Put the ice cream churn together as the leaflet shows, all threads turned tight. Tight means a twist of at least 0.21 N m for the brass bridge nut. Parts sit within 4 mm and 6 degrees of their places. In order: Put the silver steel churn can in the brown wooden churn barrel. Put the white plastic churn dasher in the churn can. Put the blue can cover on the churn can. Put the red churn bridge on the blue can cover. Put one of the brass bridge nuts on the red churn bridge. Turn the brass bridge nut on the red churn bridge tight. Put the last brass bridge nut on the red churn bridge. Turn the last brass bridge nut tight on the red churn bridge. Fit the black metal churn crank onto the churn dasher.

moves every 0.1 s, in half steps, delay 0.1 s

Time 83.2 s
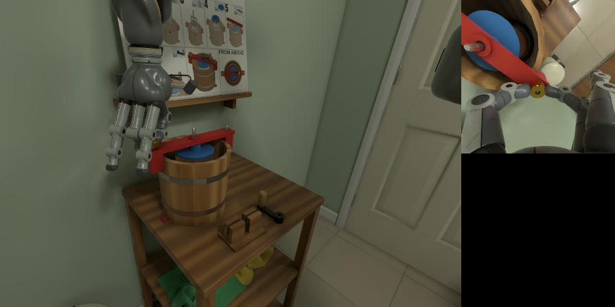C525 R457552370499600496474496404022t500475658i530603673m500521660r470601674e526414353

R502500500500604500500i500497501r500496502
R502500500500604500500i500496502r500496502
R502500500500604500500
R502500498500602500500i500496502r500497501e483500447
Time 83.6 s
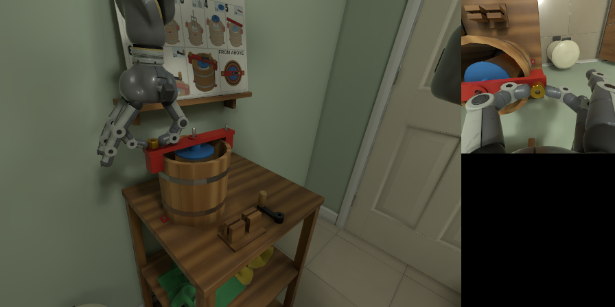C525 R457552370496600498412496452022t500475658i530598675m500521660r470597675e523412344

R502500498500602500500
R502500498500604500500
R500500498500604500500
R500500498500604500500
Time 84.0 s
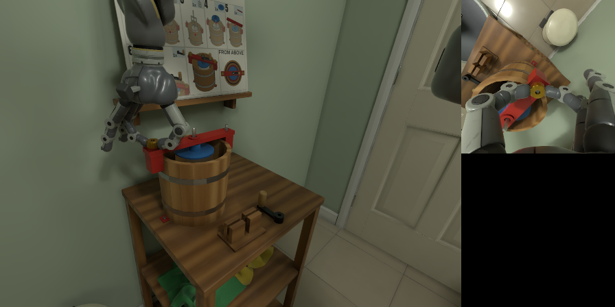C525 R457552371496600501405496530022t500475658i530596676m500521660r470595676e520413333

R500498498500604500500
R500500498500602500500e482524441
R500500498502602500500
R500498498502600500500t500503499m500494497
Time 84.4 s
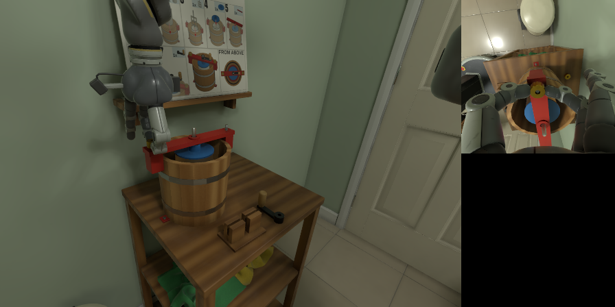C525 R458552371498600504455496589022t500475658i530595676m500521660r470595676e516417321

R498498498500582500500t500501500m500498499
R498500498500554500500t500499500m500501500
R498500498500506500500t500498500m500502500
R500500500500462500500t500496500m500503500
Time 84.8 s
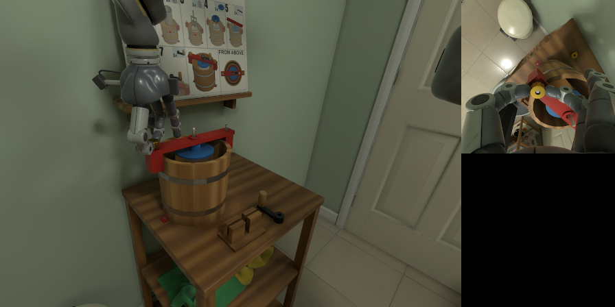C525 R457552370500600504506496600025t500474658i530595676m500522661r470595676e513422313

R502500500500428500500t500495500m500503500
R502500500500406500500i500514492m500505499r500515492
R500498500500396500500t500498500i500520488r500520489e514474545
R500500502500396500500i500520487r500519488
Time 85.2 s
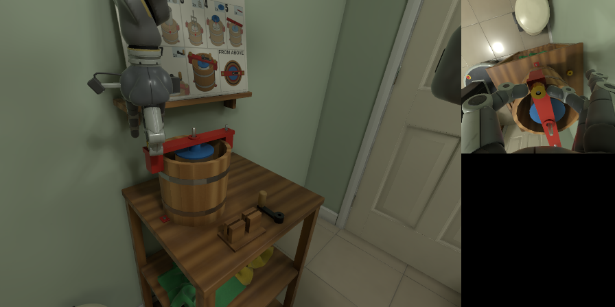C525 R457552370498600504449496586033t500470658i530603673m500527660r470603672e515418320

R500500500500396500500i500515489m500501500r500515489
R500500500500396500500i500510492r500511492
R502498500500396500500i500507495r500507494
R502498500500396500500
